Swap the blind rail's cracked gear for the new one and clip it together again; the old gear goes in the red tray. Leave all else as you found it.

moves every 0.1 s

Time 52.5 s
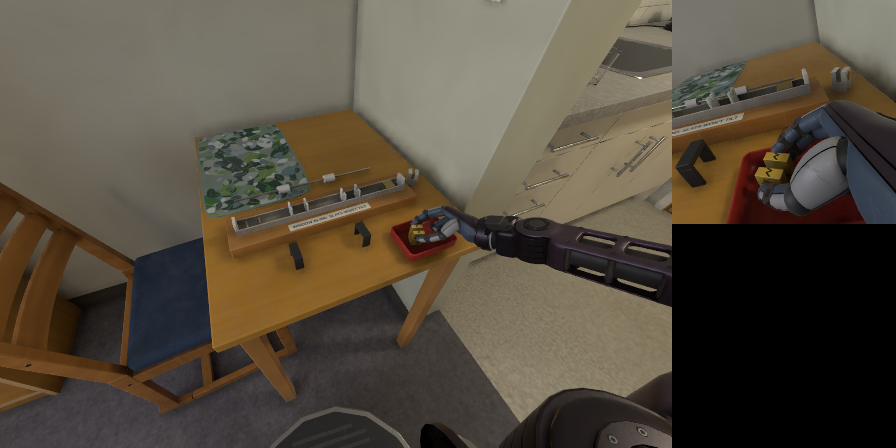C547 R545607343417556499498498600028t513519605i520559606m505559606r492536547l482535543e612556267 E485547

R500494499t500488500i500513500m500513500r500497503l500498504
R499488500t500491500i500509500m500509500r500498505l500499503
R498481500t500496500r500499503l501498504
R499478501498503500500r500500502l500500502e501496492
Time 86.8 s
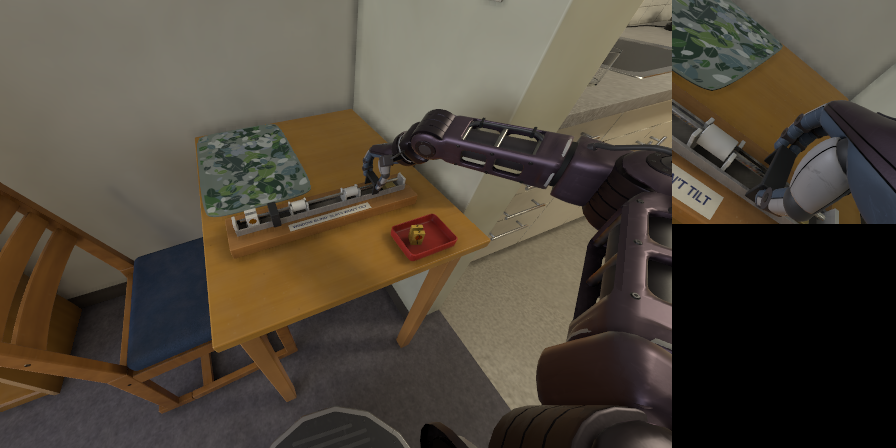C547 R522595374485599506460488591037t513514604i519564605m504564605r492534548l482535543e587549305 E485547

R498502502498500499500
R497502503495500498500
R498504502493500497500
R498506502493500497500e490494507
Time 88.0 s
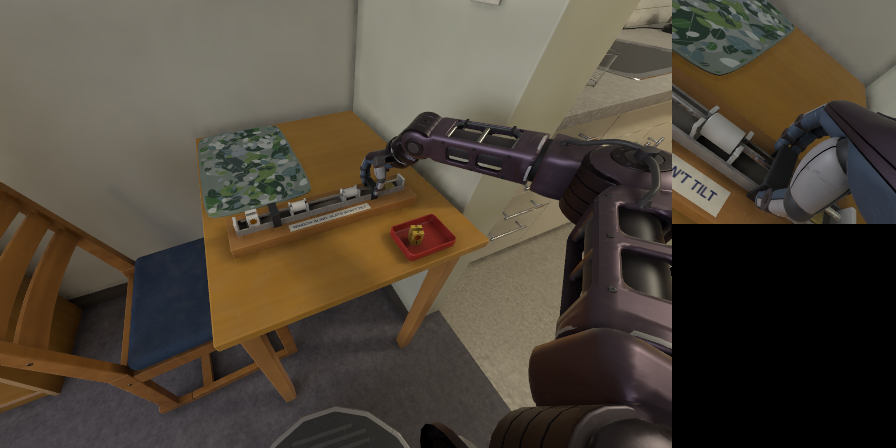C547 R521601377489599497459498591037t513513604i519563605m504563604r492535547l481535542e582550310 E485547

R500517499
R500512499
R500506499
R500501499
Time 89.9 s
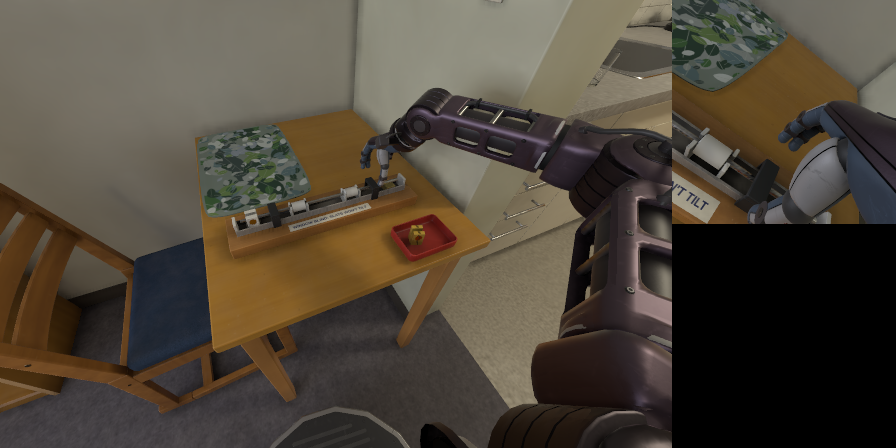C548 R521590375486599497461498592061t513502604i519576605m505576605r492534553l482533548e583546307 E485547

R496458486504503513500m501500500r500500502l500500501e518491484
R494459478504503515500l500500502e521492481
R491465470505503517500r500500502
R489474466505503517500
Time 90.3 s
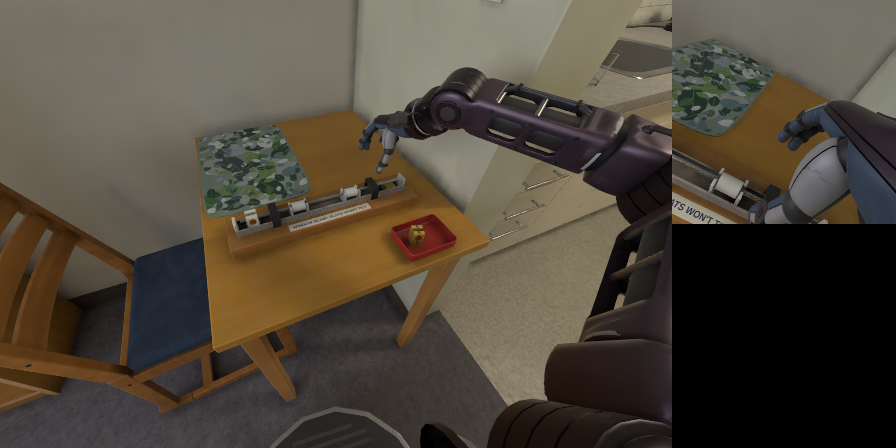C547 R518576368468595503466486593061t513502604i520576605m506576605r492534555l482533550e591544300 E485547

R490487471504503515500
R492497479503503512500
R496502489
R498501496500500503500
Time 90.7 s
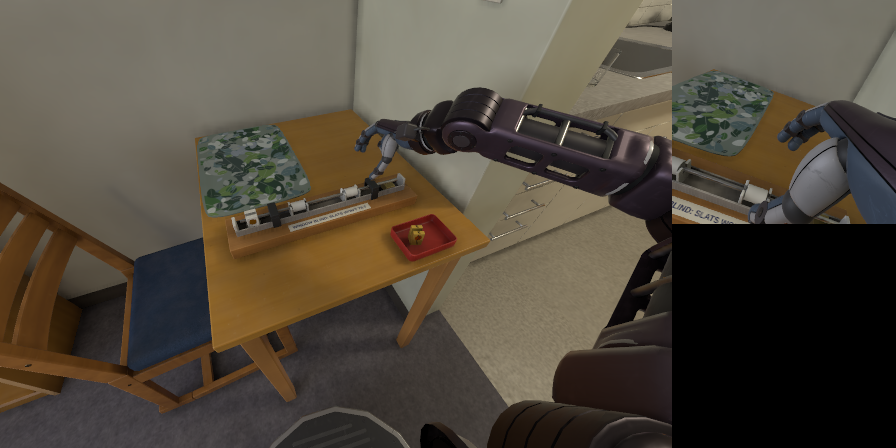C547 R515572359453588508473476593061t513502604i520576605m506576605r492534556l482533550e597546295 E485547

hold
R499500500500500500500
hold
hold
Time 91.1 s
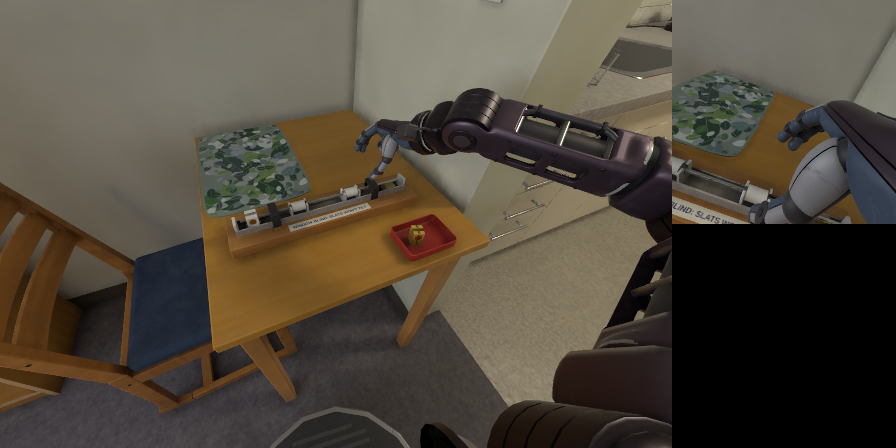C547 R515573359452588508473476593061t513502604i520576605m506576605r492534556l482533550e597547294 E485547

hold
hold
hold
hold
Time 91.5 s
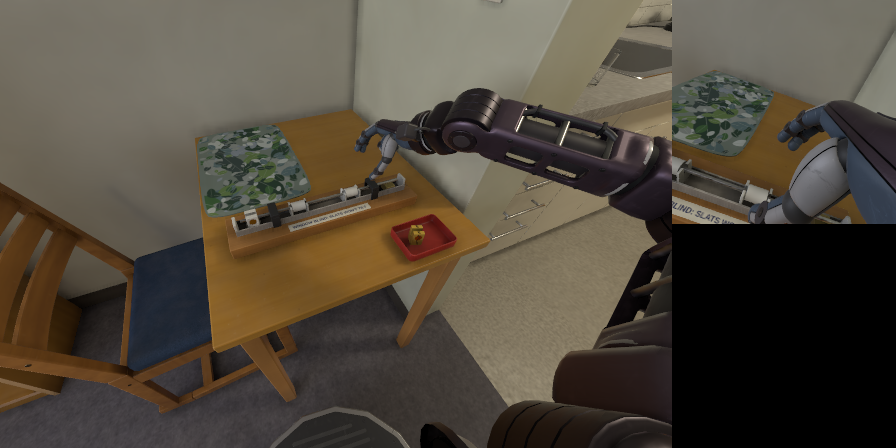C547 R515573359453588508473477593061t513502604i520576605m506576605r492534556l482533550e597547294 E485547

hold
hold
hold
hold
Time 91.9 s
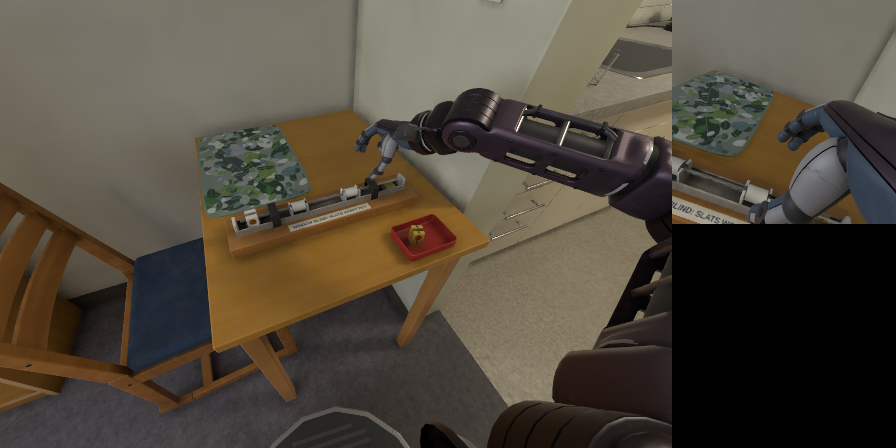C547 R515573359453588508473477593061t513502604i520576605m506576605r492534556l482533550e597547294 E485547

done
